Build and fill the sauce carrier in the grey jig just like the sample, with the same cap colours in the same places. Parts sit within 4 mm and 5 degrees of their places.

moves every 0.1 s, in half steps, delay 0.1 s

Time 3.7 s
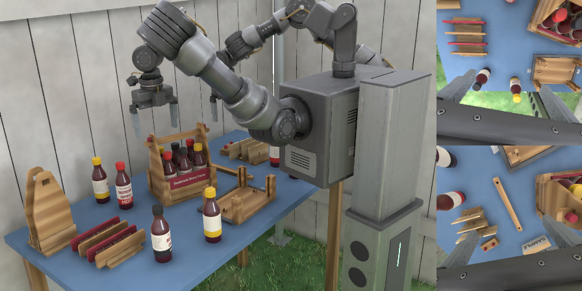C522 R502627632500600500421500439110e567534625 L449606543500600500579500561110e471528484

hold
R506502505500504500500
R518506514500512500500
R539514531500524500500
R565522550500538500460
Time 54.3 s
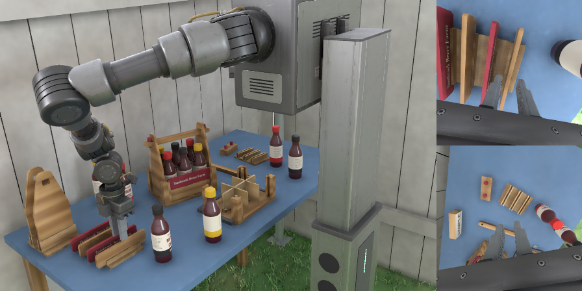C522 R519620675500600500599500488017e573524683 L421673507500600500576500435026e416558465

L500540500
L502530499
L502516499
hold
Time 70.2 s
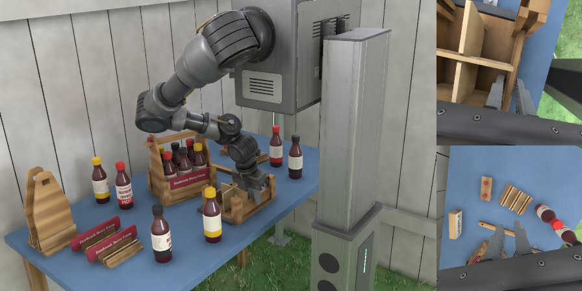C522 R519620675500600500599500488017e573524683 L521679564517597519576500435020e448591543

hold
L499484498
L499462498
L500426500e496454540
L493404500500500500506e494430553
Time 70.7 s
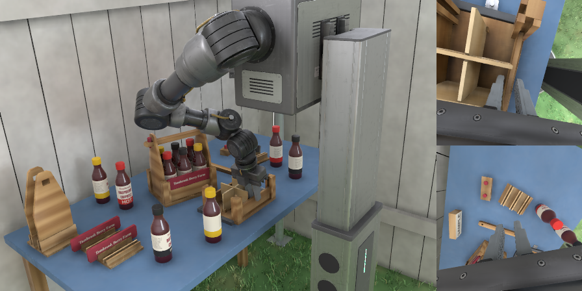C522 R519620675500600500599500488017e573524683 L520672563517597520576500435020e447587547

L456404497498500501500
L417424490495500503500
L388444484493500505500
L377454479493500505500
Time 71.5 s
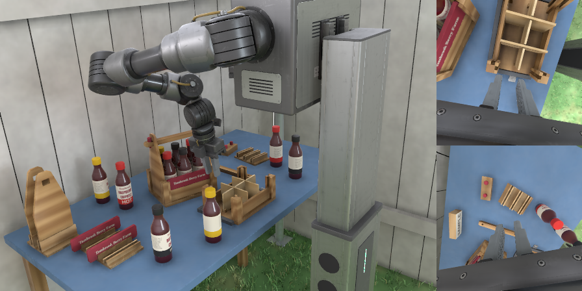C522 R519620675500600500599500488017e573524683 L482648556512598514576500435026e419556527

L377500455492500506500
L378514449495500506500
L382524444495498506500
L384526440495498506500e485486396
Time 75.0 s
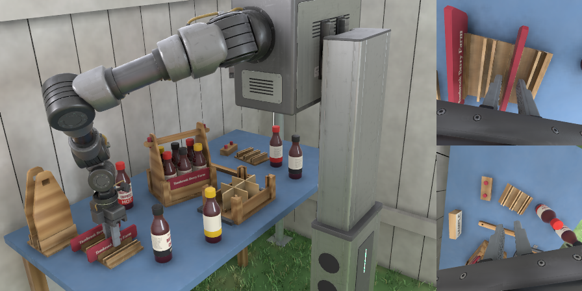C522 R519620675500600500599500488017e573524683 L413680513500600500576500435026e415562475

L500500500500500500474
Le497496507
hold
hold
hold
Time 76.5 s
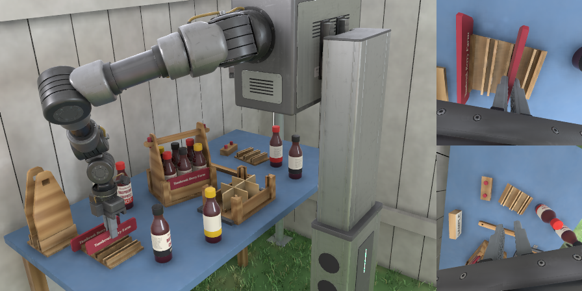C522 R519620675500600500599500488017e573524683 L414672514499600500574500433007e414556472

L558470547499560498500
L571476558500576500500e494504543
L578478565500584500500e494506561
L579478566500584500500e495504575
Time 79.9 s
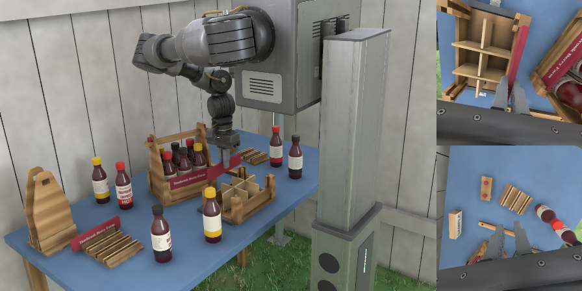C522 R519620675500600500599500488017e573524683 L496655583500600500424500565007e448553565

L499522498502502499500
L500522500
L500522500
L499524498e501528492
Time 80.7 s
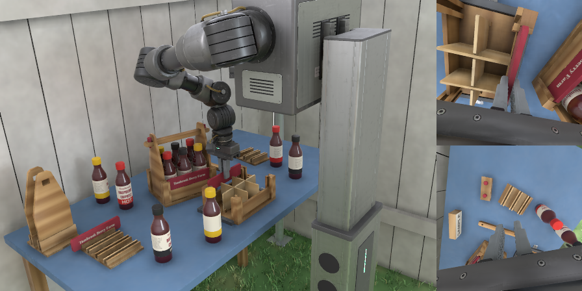C522 R519620675500600500599500488017e573524683 L496667583501600501424500565007e449565562

hold
hold
hold
hold
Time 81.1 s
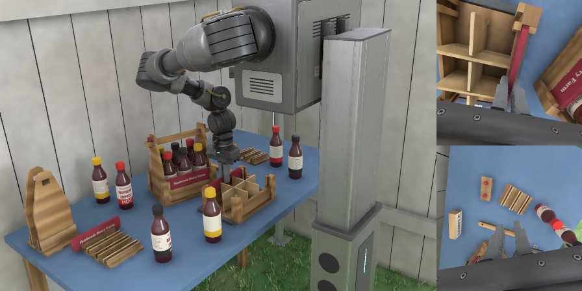C522 R519620675500600500599500488017e573524683 L496669583500600501425500566007e449566562

L499500498500500500513
hold
hold
L502500499
hold
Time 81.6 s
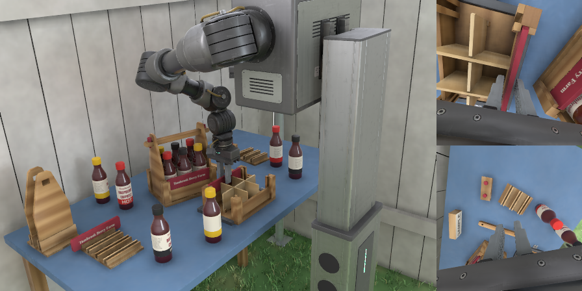C522 R519620675500600500599500488017e573524683 L496669583500600501425500566020e449566562

hold
hold
L500484500
L500466500
L497446500500498500500
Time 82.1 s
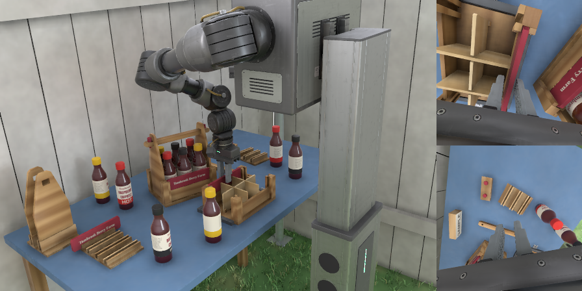C522 R519620675500600500599500488017e573524683 L496666583500600501425500566020e448564562

L493442490500492500500
L476454470498472501500
L456474448497450502506
L435492429494430502500
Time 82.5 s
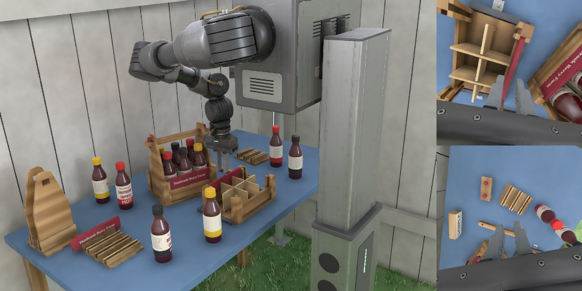C522 R519620675500600500599500488017e573524683 L492657577500600500414500551020e442558559

L424504421492422503500
L419508420491416501500
L421508424493416500500
L421506426492416499500e434498400
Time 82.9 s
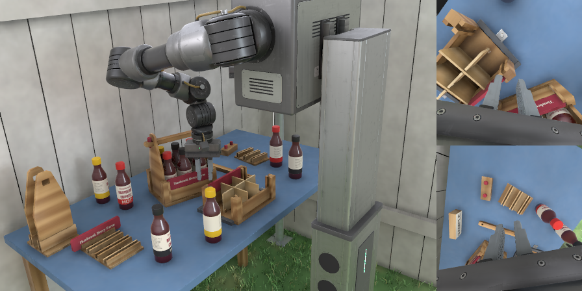C522 R519620675500600500599500488017e573524683 L476658562500600495400500496026e428559542

L419508430492416499500e440496395
L418506436493418497500e446492389
L414508438493418497500e451492383
L412506442494418495500e462490385
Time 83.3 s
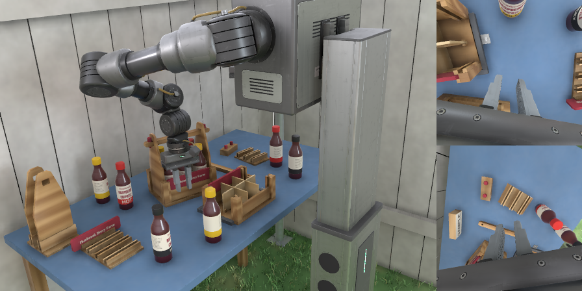C522 R519620675500600500599500488017e573524683 L459659548506599492419500441026e417558519

L410506446494416495500
L409506452497416495500
L410508456497418495500
L405508460498418494500
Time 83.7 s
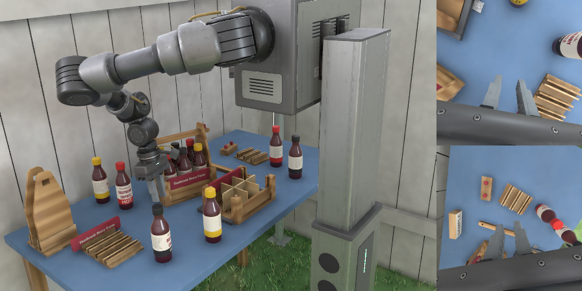C522 R519620675500600500599500488017e573524683 L441661538515599495466500406026e412557496

L404508465500418493500
L401510468500418493500
L399512471500418493500
L394512475503416493500e505502452
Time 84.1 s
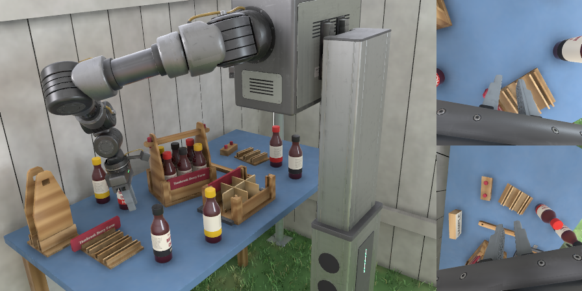C522 R519620675500600500599500488017e573524683 L421663531521598505523500403026e413557480

L396514481504418495500
L404516485504426495500
L419516489503440498500
L445520492502460499500
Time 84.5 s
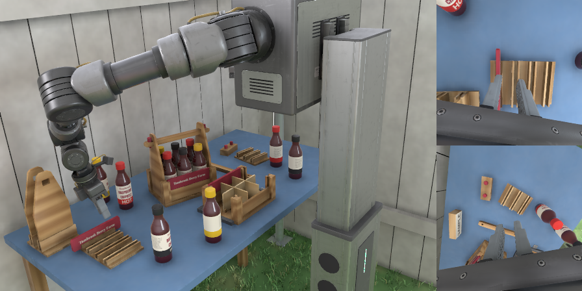C522 R519620675500600500599500488017e573524683 L401666528519597517569500427026e414559475

L469520498502478499500
L487514499500490500500
hold
hold
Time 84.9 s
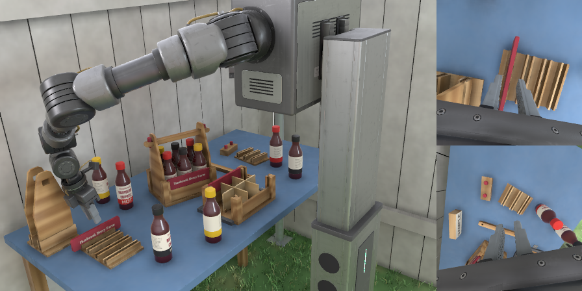C522 R519620675500600500599500488017e573524683 L397669527517597519576500435026e414561476

L502500499
hold
L500508500
L500520500501500502500
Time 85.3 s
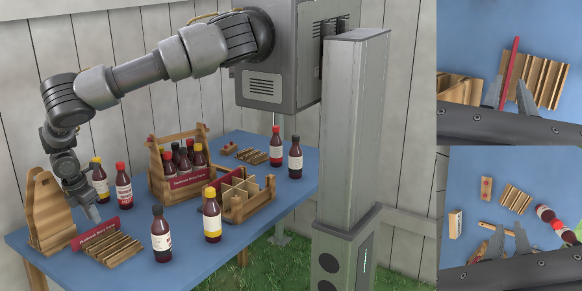C522 R519620675500600500599500488017e573524683 L397669527517597520576500435026e414562476

L503536500
L502544499
L500546500
L500536500
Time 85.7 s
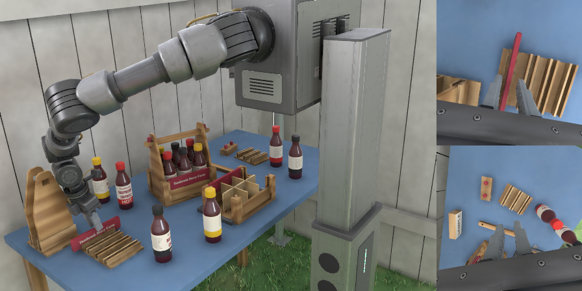C522 R519620675500600500599500488017e573524683 L397677527517597520576500435026e416567479

L500524500
hold
L502502499
hold
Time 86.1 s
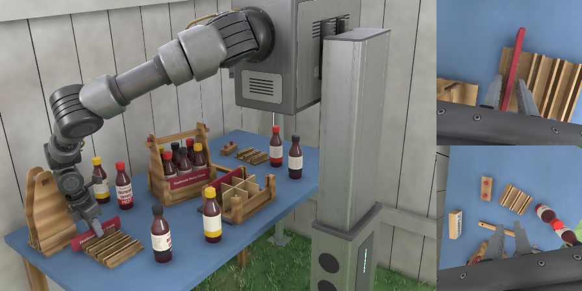C522 R519620675500600500599500488017e573524683 L397680527516597520576500435026e416569480

L500500500500502500474
hold
L500500500500500500500
hold
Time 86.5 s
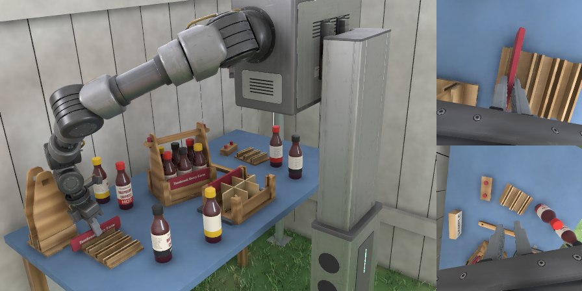C522 R519620675500600500599500488017e573524683 L397680527517597520576501435007e416569480

hold
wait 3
L500486500
L500472500
L501460502
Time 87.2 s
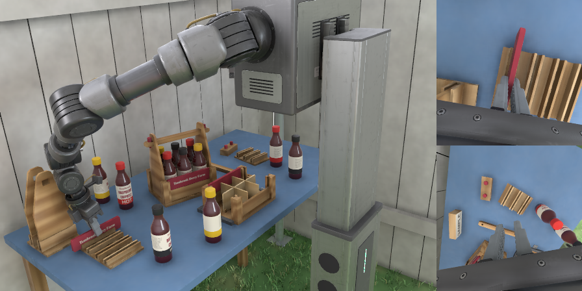C522 R519620675500600500599500488017e573524683 L398680527517597520576500435007e416569480

L507456503
L521456505
L540460511
L571466521e498478477
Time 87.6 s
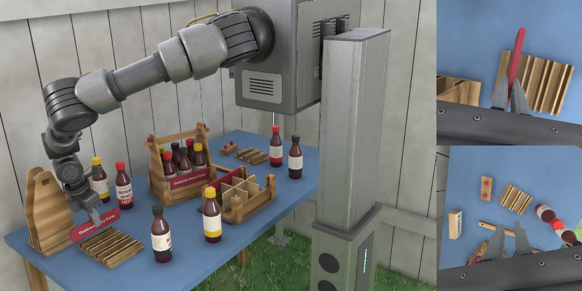C522 R519620675500600500599500488017e573524683 L400670528516597520576501435007e415562474

L599470528
L615472534
L620472535
L620472535
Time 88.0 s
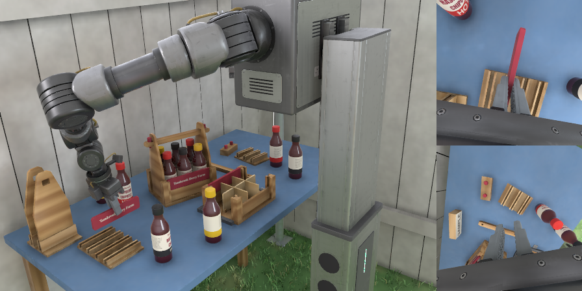C522 R519620675500600500599500488017e573524683 L420664534516597520576501435007e415561471

L619474533
L619474533e496510535
L618472534e494510551
L618472534
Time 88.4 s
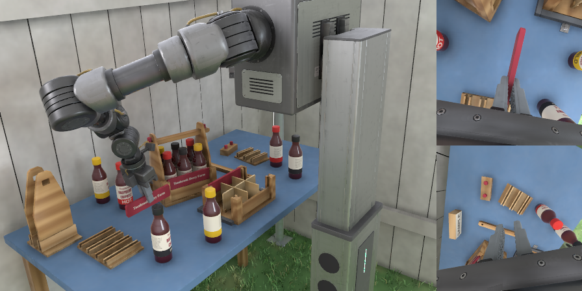C522 R519620675500600500599500488017e573524683 L444659541516597520576501435007e415563477

L620474535
L620478535
L620484535
L620490535e522534627
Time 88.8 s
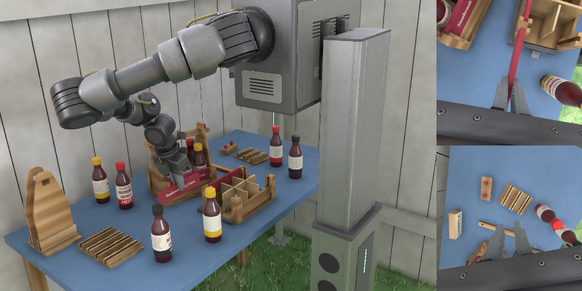C522 R519620675500600500599500488017e573524683 L465654547516597520576501435007e415567489

L620494535499500498500e535532642
L623496535
L622498533
L620498535
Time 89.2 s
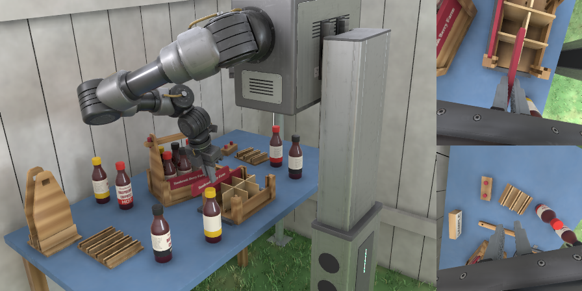C522 R519620675500600500599500488017e573524683 L492653555517597520576500435007e425576524

L618498534e599498663
L604500529e601488642
L585504523e586496601
L556512514
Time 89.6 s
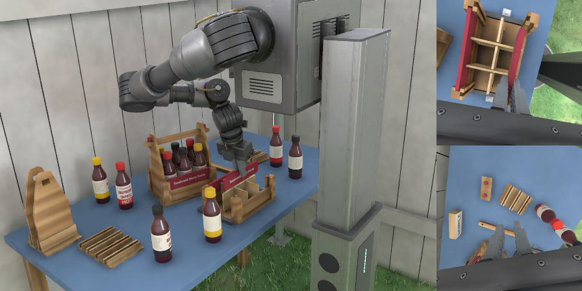C522 R519620675500600500599500488017e573524683 L515653562517597520576500435007e444576552

L530514508
L508510501
L502504499
hold
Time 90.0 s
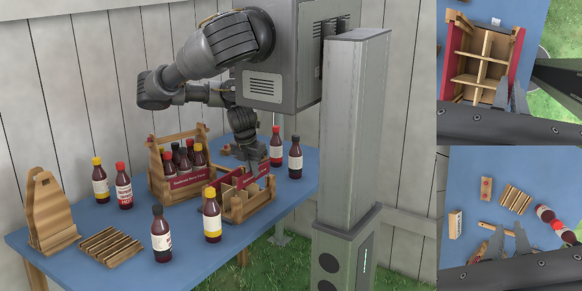C522 R519620675500600500599500488017e573524683 L520655563517597520576500435007e448579554

hold
hold
hold
L499510498
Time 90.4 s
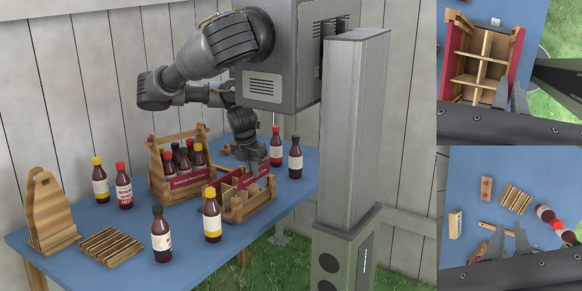C522 R519620675500600500599500488017e573524683 L521655563517597520576500435007e448579554

L499520498
L500524500
L500520500
L500520500
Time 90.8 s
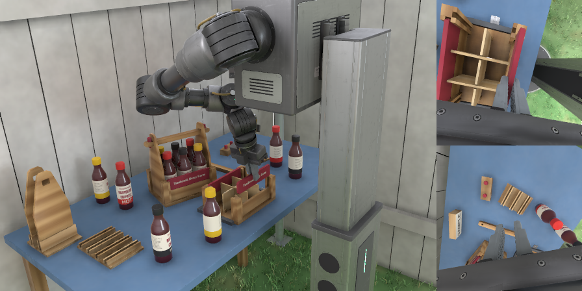C522 R519620675500600500599500488017e573524683 L520659563517597519576500435007e448582551

L500524500
L500534500
L500540497
L499534498
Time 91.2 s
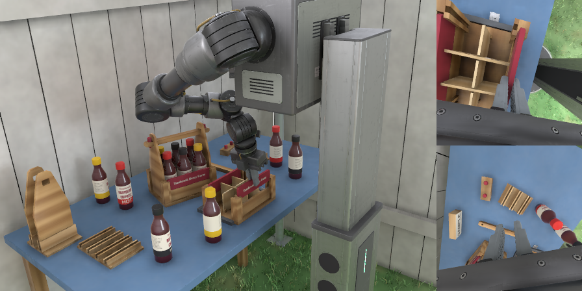C522 R519620675500600500599500488017e573524683 L521664563517597519576500435007e447586547

L500522500
L501510502
hold
L500500500
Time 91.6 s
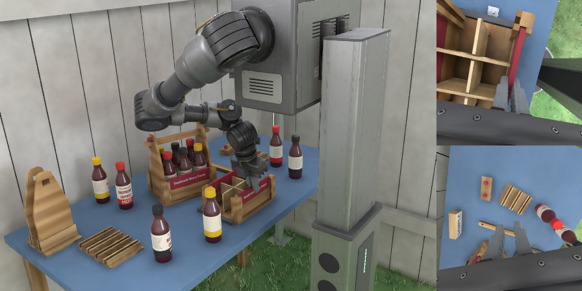C522 R519620675500600500599500488017e573524683 L521669563517597520576500435007e447590543

hold
hold
L500500500500500500513
hold
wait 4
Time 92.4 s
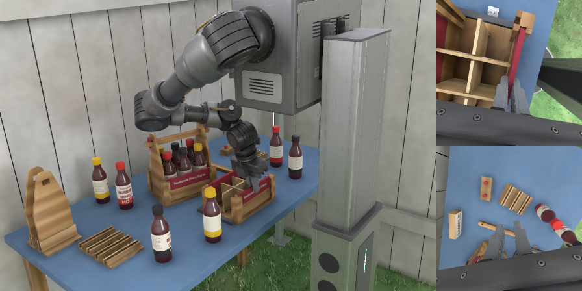C522 R519620675500600500599500488017e573524683 L521669563517597520576500435019e447590543

hold
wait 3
L500484500
L499466498
L497450500e503454542
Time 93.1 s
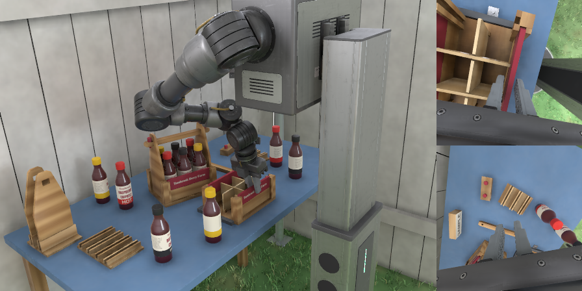C522 R519620675500600500599500488017e573524683 L521667563517597520576500435020e447588545

L493440500e500446544
L470442502
L440450501498500501508
L406462498
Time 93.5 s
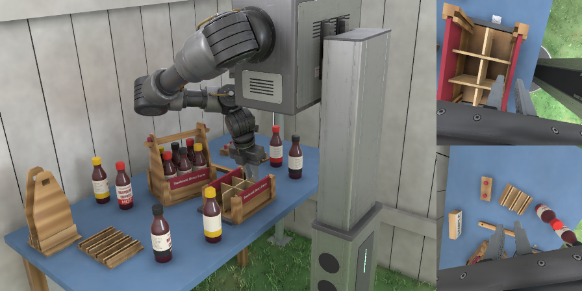C522 R519620675500600500599500488017e573524683 L517656564517597520576500435020e442577549

L386468498
L374470496
L373470494502498499500
L374470492
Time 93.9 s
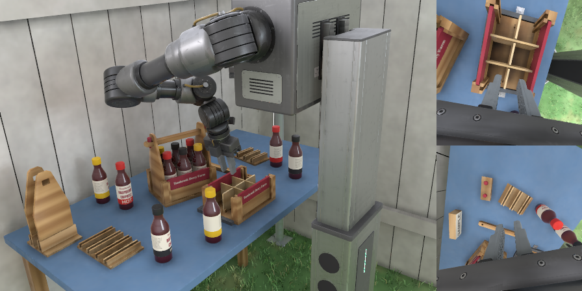C522 R519620675500600500599500488017e573524683 L493649563517597519576500435028e423566528

L377470489
L376470488e454440390
L375470483
L374470482
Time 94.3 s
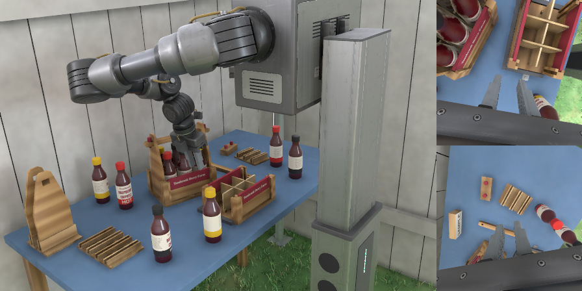C522 R519620675500600500599500488017e573524683 L468643561517597520576500435028e413555505

L376470478
L377470475
L379470471
L379470471e498460435
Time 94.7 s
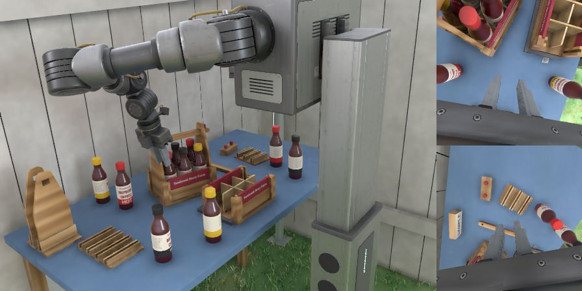C522 R519620675500600500599500488017e573524683 L446637556517596520576500435028e410548491

L379470468e500462448
L380470465498498501500e503464456
L381470460
L382470459
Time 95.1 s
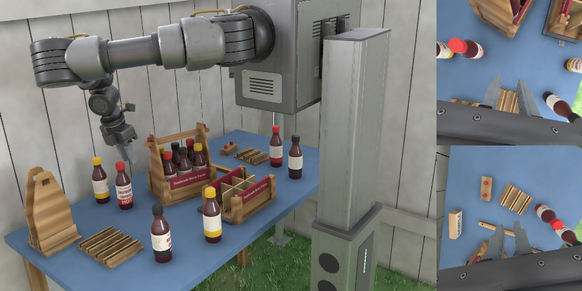C522 R519620675500600500599500488017e573523683 L418630549517597520577500436028e411539478

L382470454
L383470453
L385470449
L387470448
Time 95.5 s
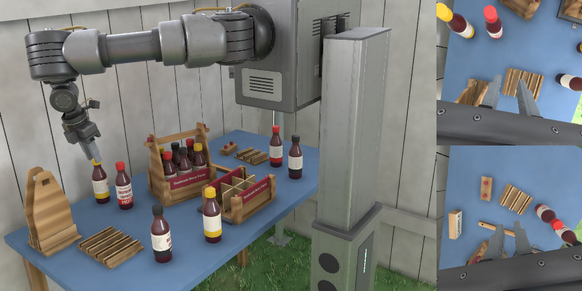C522 R519620675500600500599500488017e573523683 L395624539517596520577500436028e411536475

L390472448
L402478452500498500500
L417484459
L443498472
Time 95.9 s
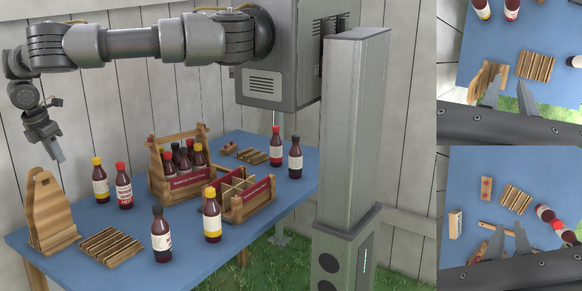C522 R519620675500600500599500488017e573523683 L374619529517596521577500436028e410533482

L468510483
L487512492
L496504498
hold
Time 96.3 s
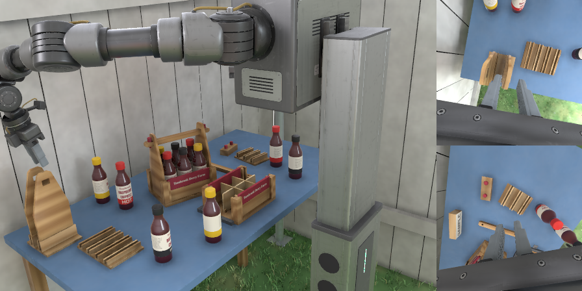C522 R519620675500600500599500488017e573523683 L367620526517596521577500437028e410534486

hold
hold
hold
L501500502
L501500502
